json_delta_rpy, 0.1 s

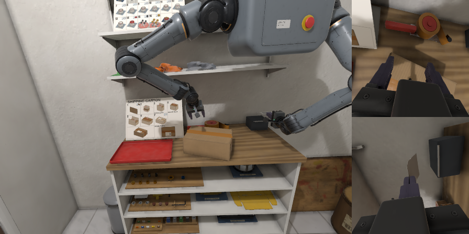R 251 -260 161, 97 -24 0, 0 0 -100, 0. L 334 193 189, 51 -35 -78, -36 -92 17, 68. Base. Camera -607 518 545, 92 -18 -34, -22 -97 -7

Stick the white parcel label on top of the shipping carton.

{"left": {"position": {"x": -16.8, "y": 5.0, "z": 5.7}, "rotation": {"roll": 1.2, "pitch": -0.8, "yaw": -6.8}}}
